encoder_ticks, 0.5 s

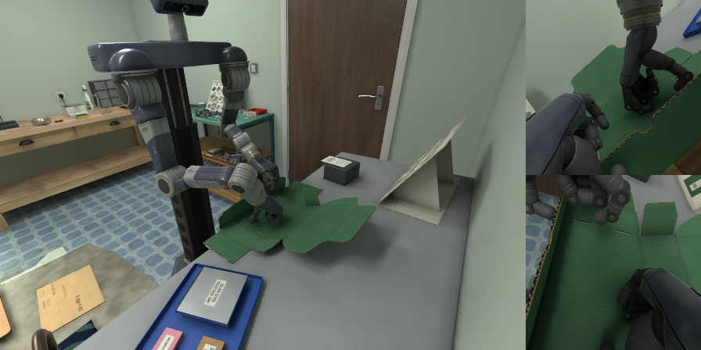R joints -3 19 -7 81 31 -90 -49, 430 -60 783, -23 -5 -97, 41 90 -14, 31, tips 16 16 107, 16 79 108, 6 44 74, -10 41 66, -21 39 60. L joints -16 -27 -17 116 -33 -35 30, 370 45 834, 38 -9 -92, -89 23 -39, 29, tips 16 -17 106, 16 -79 107, 6 -44 74, -10 -40 66, -22 -39 60. Torso joints 597. Base. Camera 883 -583 1305, -58 68 -44, 77 63 -5
2014,2261,1972,2971,2405,1021,1491,31,16,16,107,16,79,108,6,44,74,-10,41,66,-21,39,60,1870,1745,1856,3372,1675,1653,2384,29,16,-17,106,16,-79,107,6,-44,74,-10,-40,66,-22,-39,60,597,0,0,2048

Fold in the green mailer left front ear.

2011,2260,1968,2956,2392,1022,1494,35,16,15,107,14,87,112,6,43,73,-10,41,66,-21,39,60,1619,1682,2258,3427,2160,1531,2042,30,15,-16,106,16,-79,107,6,-44,75,-10,-40,66,-22,-39,60,596,0,0,2048
